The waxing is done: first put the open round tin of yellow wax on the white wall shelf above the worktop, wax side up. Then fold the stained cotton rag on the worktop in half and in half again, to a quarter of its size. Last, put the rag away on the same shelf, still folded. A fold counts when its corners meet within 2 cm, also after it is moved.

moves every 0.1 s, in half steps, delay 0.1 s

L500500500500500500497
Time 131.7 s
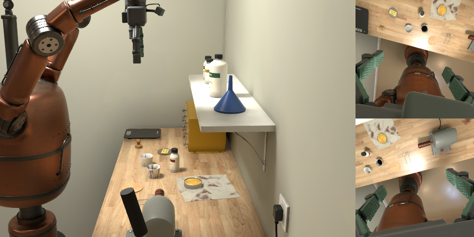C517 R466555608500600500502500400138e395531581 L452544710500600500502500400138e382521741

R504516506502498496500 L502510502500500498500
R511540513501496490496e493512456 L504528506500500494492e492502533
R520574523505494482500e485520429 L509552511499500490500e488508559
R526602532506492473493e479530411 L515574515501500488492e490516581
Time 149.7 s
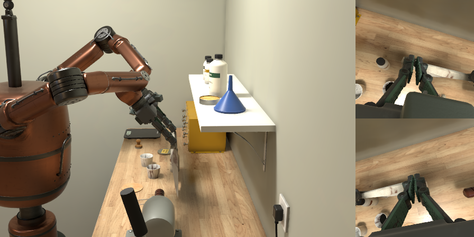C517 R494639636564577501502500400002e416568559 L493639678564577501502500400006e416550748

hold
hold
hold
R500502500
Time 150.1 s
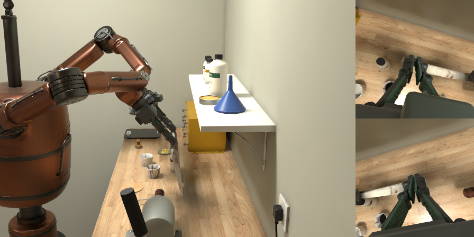C517 R494639636564577501502500400002e416568559 L493639678564577501502500400006e416550747

hold
hold
hold
hold
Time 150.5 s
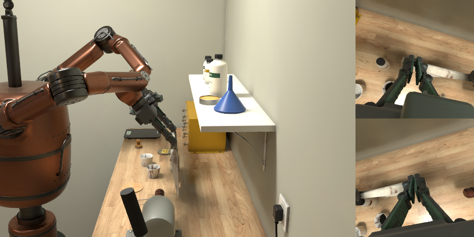C517 R494639636564577501502500400002e416568559 L493639678564577501502500400006e416550747

hold
hold
hold
hold
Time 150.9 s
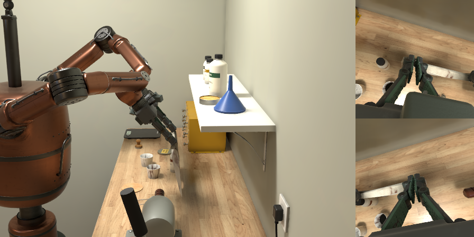C517 R494639636564577501502500400002e416568559 L493639678564577501502500400006e416550747

hold
R512520499500500498500 L512520501502500498500
R524540500500500496500 L524542500502500496500
R540562501500500494500 L540562501502500494500
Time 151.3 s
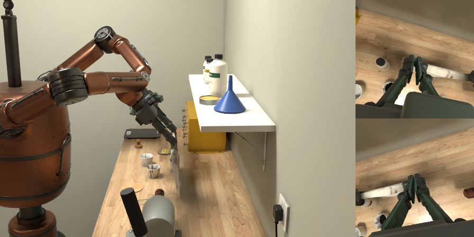C517 R495641636565576501502500400002e417569559 L494641678565576501502500400006e417552746

R550568500500500494500e530530520 L548570500500500494500
R554568500499500492500 L554568502499500492500
R556562502501500490500 L556562502499500492500
R560560502501500490500 L560560504499500490500
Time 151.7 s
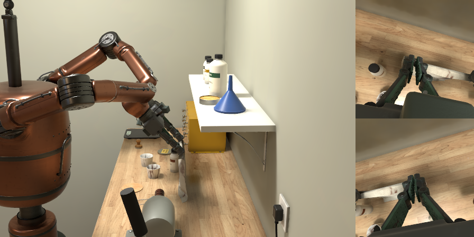C517 R504652636568574501502500400002e422574563 L503652678568573501502500400006e423558743

R566558501501500490500 L564558501499500490500
R568558501499500492500 L568558503499500492500
R566558501499500492500 L566556501499500492500
R564556501499500492500 L564556503499500492500
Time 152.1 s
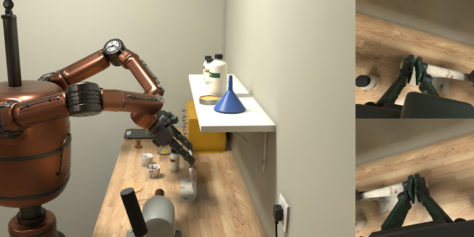C517 R513661637571571501502500400002e426580566 L512661678571571501502500400006e427565740

R562558501 L564558501
R564558499500500494500 L564558501500500494500
R562558499 L564558501
R558552500502500494500 L556554502502500496500
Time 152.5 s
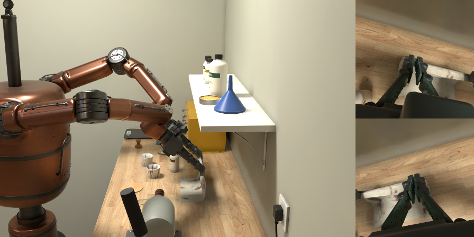C517 R524670637573569501502500400002e430587570 L523670678573568501502500400006e432575736

R546546501502500496500 L546546503
R512536499500500500500 L512536501500500500495
R476528500500500506500 L476528500500502504500
R444526498499500510500 L444526500499502510500
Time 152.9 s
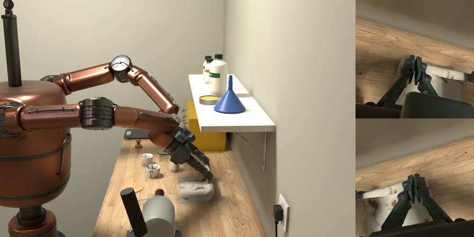C517 R530679637573568501502500400002e433595574 L529679678573568501502500400002e435584733

R430526499499500512500 L430526501501500512500e495484508
R430534499499500514500e493494484 L430534499499500514500e496488504
R434542499499500514500e495498488 L434542499501498514500e498496502
R442542498501500514500 L442544500499500514500e500502504
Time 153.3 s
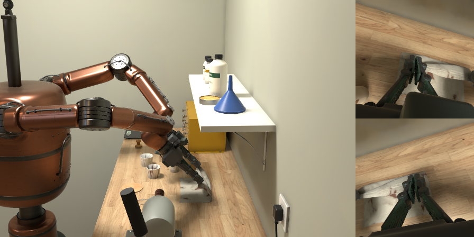C517 R519684637568573501502500400002e432594571 L518684678568573501501500400002e434582734

R450538498501500512500 L450538500501500512500e502508504
R466524499 L466526501e500504504
hold
L494504500
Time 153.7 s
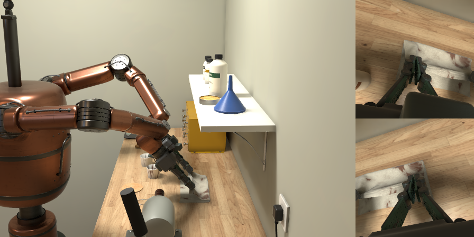C517 R512689637565576502502500400002e432595570 L511689678565576501501500400002e434582735

hold
R500500500
hold
hold
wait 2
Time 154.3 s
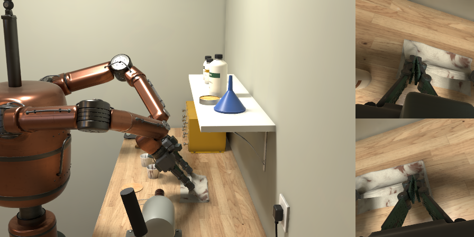C517 R512689637564577502502500400002e432595570 L511689678564576501501500400002e434582735

hold
hold
R478512500 L480512501
R460524501498502500500 L460524501
R444534500 L448534500500502500500
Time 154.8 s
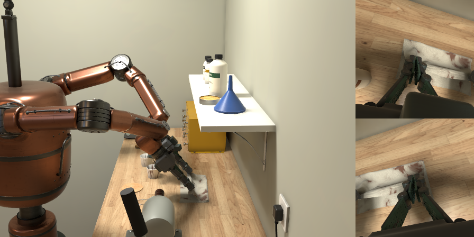C517 R510691637564577501502500400002e431595570 L509690678564577501501500400002e434582735

R448534502 L450534498
R462532505500502500500 L466532495
R479530510 L481530491
R491526513 L493526488
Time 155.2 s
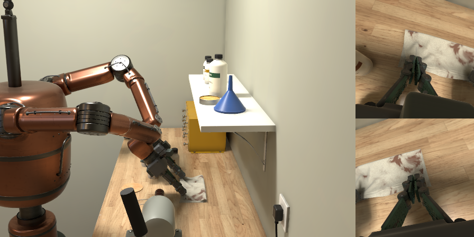C517 R503696637564577500501500400002e432598569 L502696677565576501501500400002e435584734

R497524512500500500506 L499524488500500500510
R500516504 L498516496500500500506
R500508494500500500510 L498508506500500500509
R497504486 L497502512
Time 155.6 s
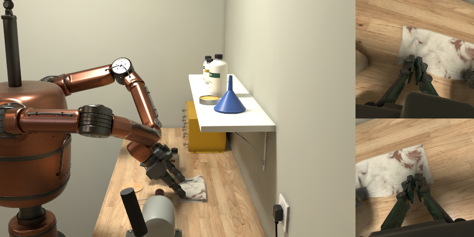C517 R503698638565576500501500400009e433600571 L502699676565576501501500400007e435586732

R499504482500500502511 L499502516500500502514
R499504482 L499502518
R499504482500500502510 L499504516500500500507
R499504482 L499504518500500500500
